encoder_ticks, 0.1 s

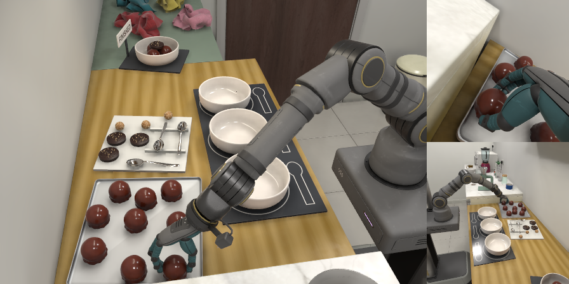R joints -6 45 19 81 127 -24 -105, 631 188 28, 6 24 -97, 98 -22 0, 42, tips 13 11 104, 18 66 105, 3 66 105. Torso joints 488. Base. Camera 625 615 697, -13 -76 -64, -99 16 0
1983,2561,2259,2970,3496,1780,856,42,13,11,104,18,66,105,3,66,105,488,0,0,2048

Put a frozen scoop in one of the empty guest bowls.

1985,2519,2253,3000,3518,1761,865,28,13,17,104,18,62,105,3,64,105,488,0,0,2048
